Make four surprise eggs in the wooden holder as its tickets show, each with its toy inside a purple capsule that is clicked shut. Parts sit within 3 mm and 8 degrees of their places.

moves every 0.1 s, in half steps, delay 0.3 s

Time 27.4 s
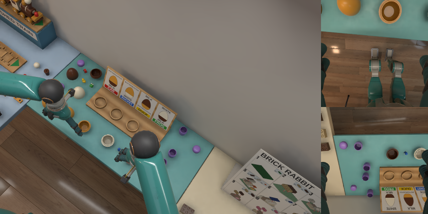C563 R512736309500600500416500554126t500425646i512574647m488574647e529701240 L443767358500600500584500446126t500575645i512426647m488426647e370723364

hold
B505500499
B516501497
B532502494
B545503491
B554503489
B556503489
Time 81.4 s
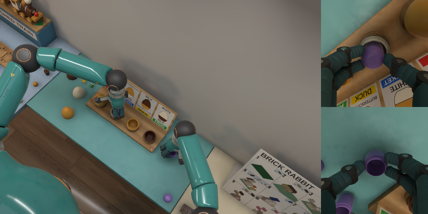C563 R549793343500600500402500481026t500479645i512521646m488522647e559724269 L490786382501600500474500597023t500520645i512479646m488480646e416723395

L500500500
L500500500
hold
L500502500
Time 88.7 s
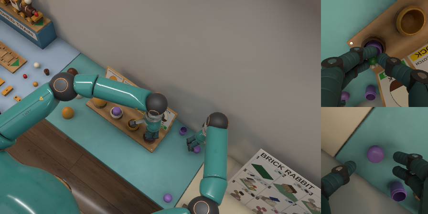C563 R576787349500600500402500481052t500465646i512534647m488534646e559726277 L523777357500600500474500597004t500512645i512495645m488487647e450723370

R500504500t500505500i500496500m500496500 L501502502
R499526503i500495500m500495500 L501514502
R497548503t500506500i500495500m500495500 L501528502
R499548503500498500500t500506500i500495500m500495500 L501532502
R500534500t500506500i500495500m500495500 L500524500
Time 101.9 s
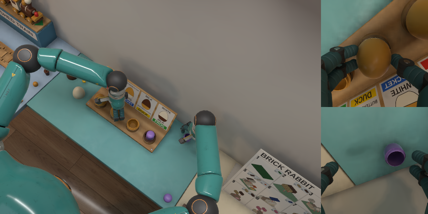C563 R569786353507600505446500584104t500439645i512560647m488559647e557721277 L490788382500600500474500597043t500530645i512470646m488470646e417724395

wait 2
R501500502t500505500i500497500m500497500 Lt500493499i500505499m500505499
R500500504t500513500i500489500m500489500 L500504500t500498500i500502500m500502500
R498500505m500489500 L500502500t500501500i500499500m500499500
R496500508498498501500i500489500m500489500 L500500500t500502500i500498500m500498500
R495498508499496503500t500504500i500489500m500489500 L500490500t500503500i500496500m500496500
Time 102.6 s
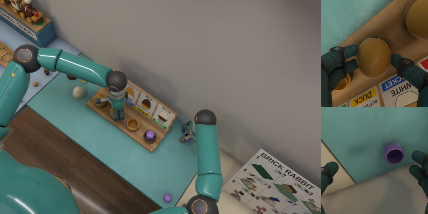C563 R569786353507600504446500584103t500440645i512559647m488559647e557721277 L490788382500600500474500597043t500530645i512470646m488470646e417724395

R495496508t500503500i500489500m500489500 L498472501t500504500i500495500m500495500
R495496508500496500500t500505500i500489500m500489500e493492511 L493444505t500510500i500490500m500490500
R495496508500496500500t500508500i500495500m500495500 L483428511t500509500i500491500m500491500
R495496508500496500500t500509500i500495500m500495500 L454440526
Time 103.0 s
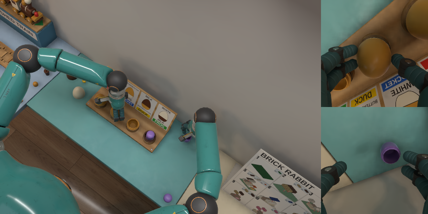C563 R568786355506600504445500584078t500451646i512546647m488546647e556721278 L490787382500600500474500597048t500533645i512468646m488468646e417724395

R495494508500496500500t500505500 L426464542
R493496509498496501500i500496499m500496499 L411492548
R493496509498496501500t500503500i500498500m500499500 L407510549t500501500e407502515
R495496508501496502500i500498500m500498500 L409522548
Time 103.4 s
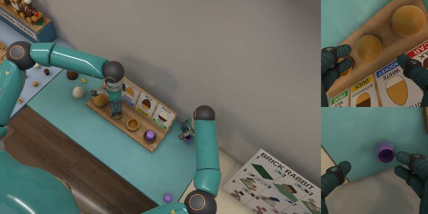C563 R567785357506600504442500582059t500460646i512536647m488536647e555720281 L483774386500600500475500597067t500542645i512459646m488459646e407719396

R495496508501496502500t500506499i500496499m500496499 L411528548
R495498508500496500500t500502500i500501500m500501500 L415534546
R495496508i500501500m500502500 L424534543
R498496505500498500500 L443528532
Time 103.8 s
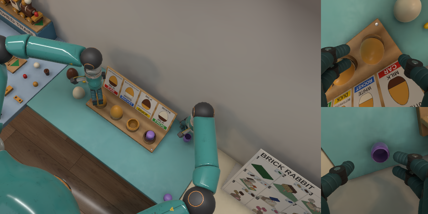C563 R566783359505600504440500580054t500463646i512534647m488533647e554720283 L464776397500600500475500597068t500543645i512458646m488458646e387721399

R499498503i500501500 L466520519
L486512507
R500502500
L500500500
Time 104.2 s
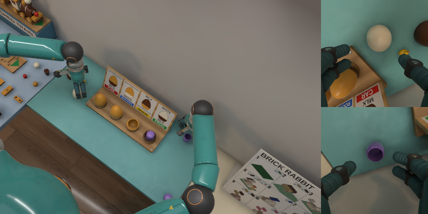C563 R565783360505600504438500579052t500465646i512534647m488534646e554720284 L450782405501600500474500597068t500543645i512458646m488458646e375724399

hold
R500504500t500504500i500496500m500496500 L500504500t500496500i500504500m500504500
R500526500t500505500i500495500m500495500 L500536500t500495500i500505500m500505500
R500548500t500505500 L500568500t500495500i500505500m500505500
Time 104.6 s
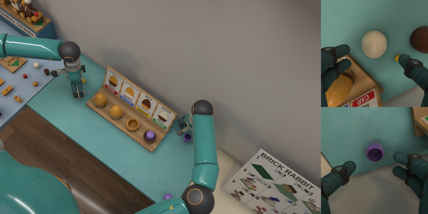C563 R565783360505600504438500579053t500465646i512534646m488534646e554720284 L449783406500600500474500597068t500543645i512458646m488458646e374725399

R500548500t500505500i500495500m500495500 L500568500t500495500i500505500m500505500e502518506
R500532500t500505500i500495500m500495500 L500544500t500495500i500505500m500505500
R499516498t500505500i500495500m500495500 L500520500t500495500i500505500m500505500
Rt500505500i500495500m500495500 Lt500495500i500505500m500505500
